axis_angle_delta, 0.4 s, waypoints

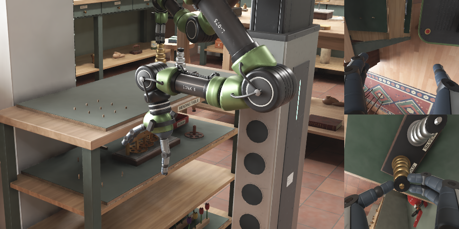R 660 -554 149, -1 2 -100, -50 86 2, 23, tips 0 -21 128, 12 18 130, -12 20 131. L 175 216 -8, 39 -2 -92, -92 5 -39, 126, tips 0 75 145, 12 -74 147, -12 -74 147. Base. Camera -633 1328 565, 52 -80 -31, -83 -55 3

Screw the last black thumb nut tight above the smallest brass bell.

right position: 0.0 -0.2 -0.1; rotation: -0.03 -0.01 -1.00 21.6; gripper: 0.4; thumb: 0.0 0.8 -0.3; index: 0.0 -0.6 -0.2; middle: 0.0 -0.8 -0.3
left position: 0.0 0.0 0.0; rotation: -1.00 0.00 0.04 0.1
base: 0.0 0.0 0.0
